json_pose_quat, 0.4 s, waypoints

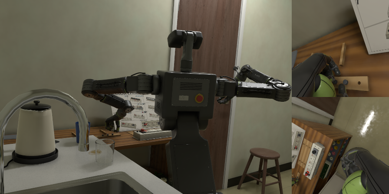R 237 -317 332, 8 94 -33, 34 -34 -88, 96, tips 15 -12 123, 21 106 124, 4 106 125, -13 107 122, -28 104 102. L 416 328 27, 3 3 -100, -65 -76 -4, 11, tips 17 -29 106, 18 -65 107, 7 -43 74, -10 -40 66, -21 -39 59. Base. Camera -1418 559 534, 96 -23 -14, -23 -97 6
{"right": {"position": [0.237, -0.317, 0.332], "rotation": [0.561, -0.809, -0.117, -0.133], "gripper": 0.096, "thumb": [0.015, -0.012, 0.123], "index": [0.021, 0.106, 0.124], "middle": [0.004, 0.106, 0.125], "ring": [-0.013, 0.107, 0.122], "little": [-0.028, 0.104, 0.102]}, "left": {"position": [0.416, 0.328, 0.027], "rotation": [0.017, -0.938, 0.346, -0.010], "gripper": 0.011, "thumb": [0.017, -0.029, 0.106], "index": [0.018, -0.065, 0.107], "middle": [0.007, -0.043, 0.074], "ring": [-0.010, -0.040, 0.066], "little": [-0.021, -0.039, 0.059]}, "base": [0.000, 0.000, 0.000]}

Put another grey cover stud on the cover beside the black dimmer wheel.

{"right": {"rotation": [0.561, -0.808, -0.117, -0.133]}, "left": {"position": [0.417, 0.327, 0.002], "rotation": [0.018, -0.939, 0.343, -0.007], "gripper": 0.010, "thumb": [0.017, -0.028, 0.107], "ring": [-0.010, -0.040, 0.065]}}
